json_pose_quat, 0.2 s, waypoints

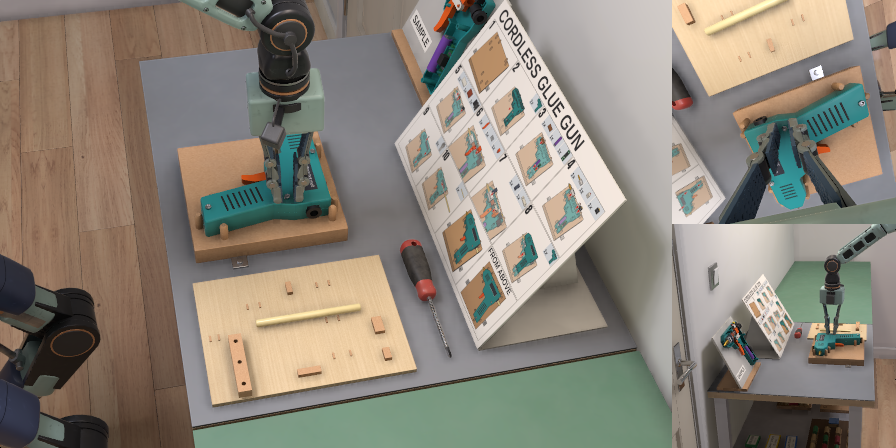R 519 -74 905, 1 -1 -100, -99 10 -1, 16. Base. Camera 338 -1027 1880, 17 66 -73, 97 -23 3
{"arm": {"position": [0.519, -0.074, 0.905], "rotation": [0.002, -0.670, 0.743, -0.006], "gripper": 0.016}, "base": [0.000, 0.000, 0.000]}

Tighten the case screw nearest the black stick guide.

{"arm": {"rotation": [0.000, -0.834, 0.551, -0.002]}}
